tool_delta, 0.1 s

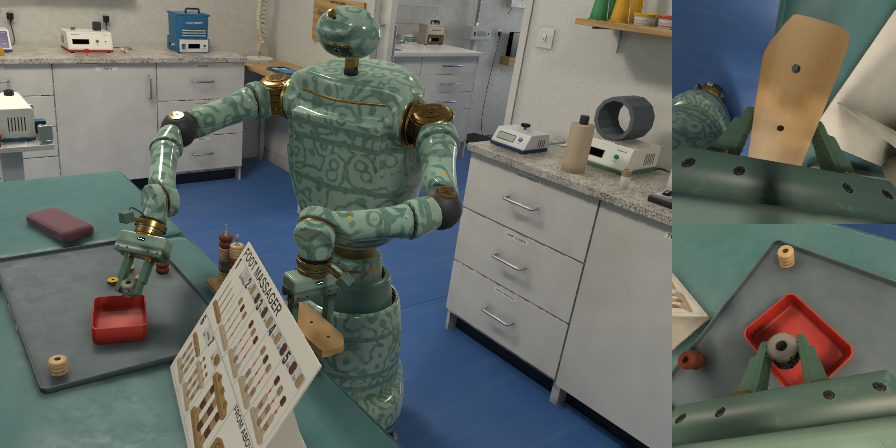R -390 675 1225, -17 74 -65, -97 -2 23, 32. L 2 673 1123, 1 100 0, -83 0 -55, 68. Base. Camera 1463, 3 37 93, 100 -8 0

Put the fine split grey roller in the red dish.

R505500520500503500495 L500500500500500500495
